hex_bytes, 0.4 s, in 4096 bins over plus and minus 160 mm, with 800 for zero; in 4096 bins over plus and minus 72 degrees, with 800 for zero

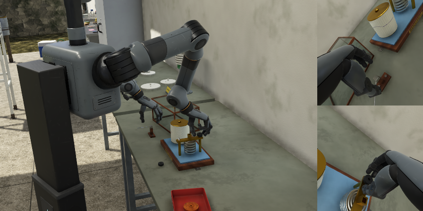R 149 707 1579, 1 100 0, 98 -1 19, 30, tips 17 23 123, 26 70 125, 6 70 125, -13 40 66. L -85 745 1859, 0 100 0, -99 0 17, 64, tips 17 -6 124, 27 -87 125, 6 -87 124, -16 -87 121. Base. Camera 837, -2 34 94, 100 6 0

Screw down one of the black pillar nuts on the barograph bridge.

8088178058007FF805C4E7FF8348008007BC8008007C8801800800800800800800800800800542800800800800800800800800800800800800800800800
